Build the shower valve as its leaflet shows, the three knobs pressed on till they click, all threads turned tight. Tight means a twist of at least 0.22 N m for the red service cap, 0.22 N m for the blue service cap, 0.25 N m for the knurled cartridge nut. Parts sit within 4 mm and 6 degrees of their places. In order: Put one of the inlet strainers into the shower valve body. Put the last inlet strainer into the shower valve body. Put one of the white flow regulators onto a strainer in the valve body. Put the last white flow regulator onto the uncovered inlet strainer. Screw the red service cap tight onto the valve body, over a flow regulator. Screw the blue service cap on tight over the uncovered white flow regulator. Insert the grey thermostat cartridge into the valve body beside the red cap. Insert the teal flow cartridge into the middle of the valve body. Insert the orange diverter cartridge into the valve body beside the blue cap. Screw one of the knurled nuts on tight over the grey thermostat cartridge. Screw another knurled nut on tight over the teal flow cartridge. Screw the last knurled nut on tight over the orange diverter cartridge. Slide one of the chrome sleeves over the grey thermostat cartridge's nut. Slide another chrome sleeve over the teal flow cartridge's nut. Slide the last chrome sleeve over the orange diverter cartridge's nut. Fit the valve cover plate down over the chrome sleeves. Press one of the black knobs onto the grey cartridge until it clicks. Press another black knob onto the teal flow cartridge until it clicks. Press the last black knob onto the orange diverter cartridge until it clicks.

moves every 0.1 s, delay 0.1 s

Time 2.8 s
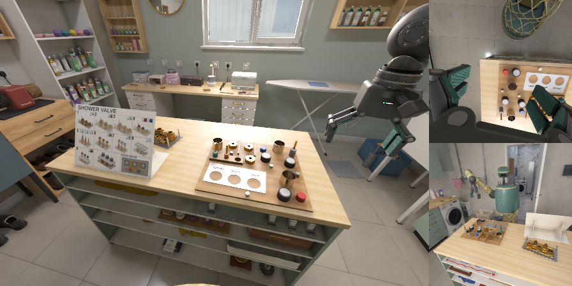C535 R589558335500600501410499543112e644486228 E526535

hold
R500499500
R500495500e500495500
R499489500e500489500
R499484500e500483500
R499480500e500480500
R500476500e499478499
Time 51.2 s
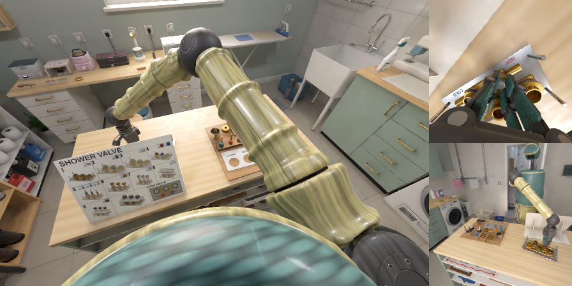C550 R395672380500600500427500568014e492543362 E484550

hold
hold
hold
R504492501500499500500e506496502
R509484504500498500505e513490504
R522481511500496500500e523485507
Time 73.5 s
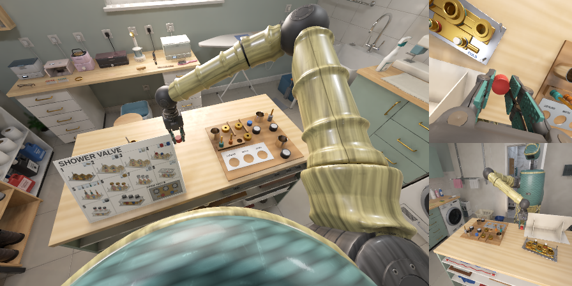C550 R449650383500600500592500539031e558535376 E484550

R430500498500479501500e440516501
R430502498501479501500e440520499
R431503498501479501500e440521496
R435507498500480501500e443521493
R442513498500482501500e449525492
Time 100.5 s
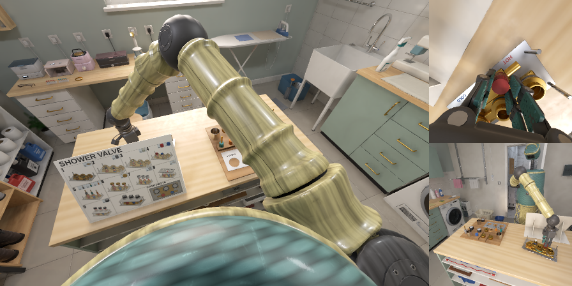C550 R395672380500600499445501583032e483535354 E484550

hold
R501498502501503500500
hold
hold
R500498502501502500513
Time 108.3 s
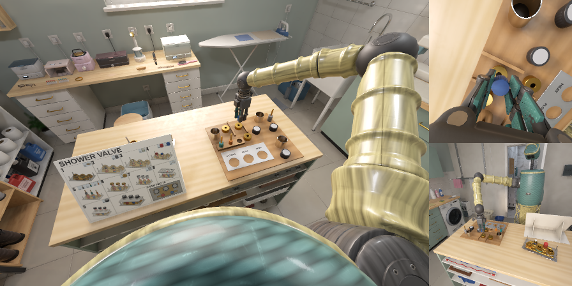C550 R533661436501600501554500416030e612545365 E484550

R439499474499470501500e469498514
R439500473500471501500e466499514
R439500473500471500500e463499514
R439498474500471500500e462499513
R439498474500471501500e459501513
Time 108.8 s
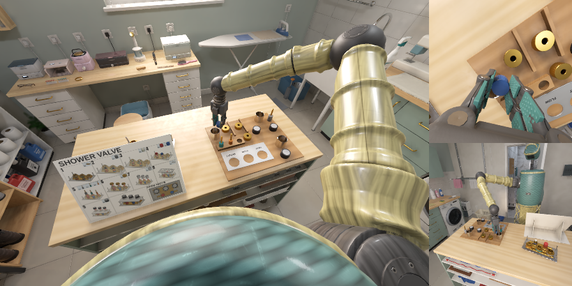C550 R501660421500600500590500457030e594544372 E484550

R438499474499470501500e458504512
R439500473499470500500e456504511
R439500474500471500500e455504509
R439499474500471501500e455503507
R439499473499471501500e453506506
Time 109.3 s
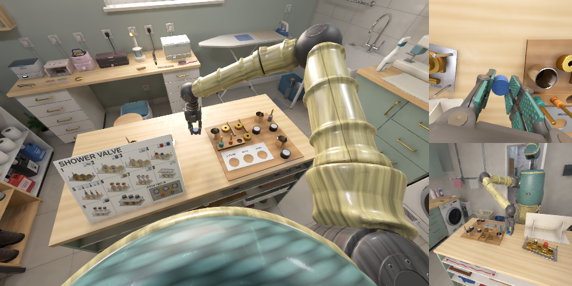C550 R468660407500600500599499511030e570545378 E484550

R439498474500471501500e451508505
R440499474500471500500e451509503
R441500474500472500500e451510501
R446501477500474501500e454510499
R453503480500477501500e459508497
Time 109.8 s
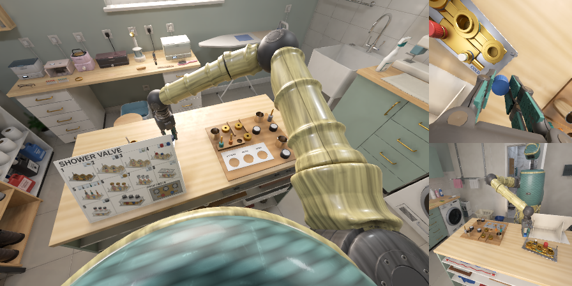C550 R436660392501600500580500560030e544549379 E484550

R462505483500481501500e467509497
R469506487500485501500e473512498
R480508492500491500500
R489510495500495500500
R496506498
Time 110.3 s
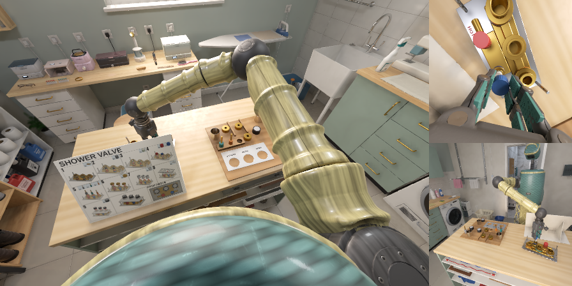C550 R417663383500600500556500583030e527554378 E484550

hold
hold
hold
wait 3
R501500500
R501501500
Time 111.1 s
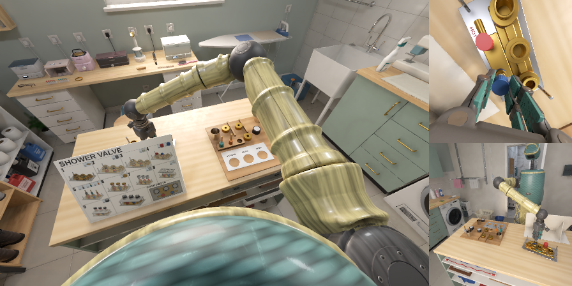C550 R416664383500600500555500584030e525555378 E484550

hold
R500500500
hold
R500500500
R499504500
R499508500
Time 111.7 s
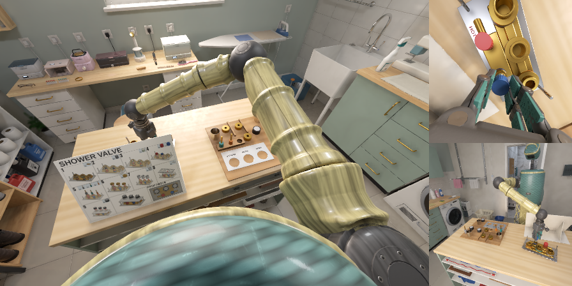C550 R417665383500600500555500584030e526555378 E484550

R499510500
R499510500
R499512499
R500514499e500511501
R500509500e501509501
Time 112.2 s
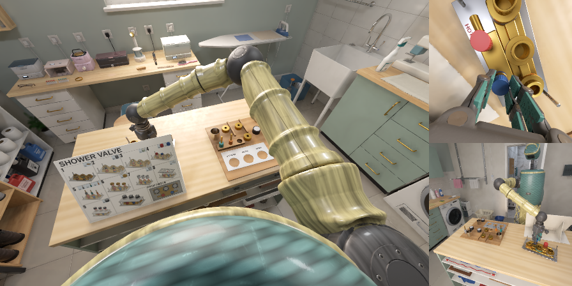C550 R416671383500600500555500584030e524558378 E484550

R500503500e500502500
hold
hold
R500503500500521500500
R500503500501542500500e497496499
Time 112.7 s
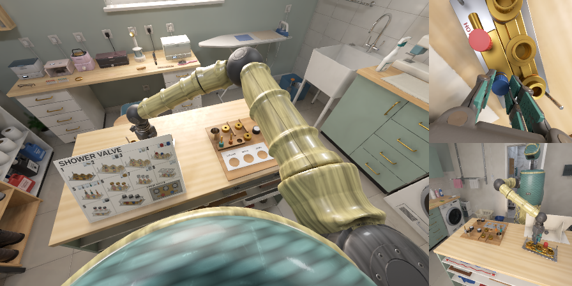C550 R416671383500600500558500582030e524559378 E484550

R500503500501551500500
R500503500501553500500e496492498
R500503500501553500500
R500503500502552500500e494490497
R500502500502552500500
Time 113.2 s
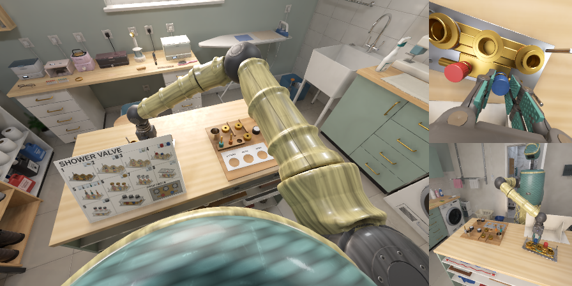C550 R416672383500600499600500502030e521556377 E484550

R500502500501553500500e491489496
R500502501501553500500
R500502501501554500500e490487495
R500502501502554499500e489489495
R500502501502554499500
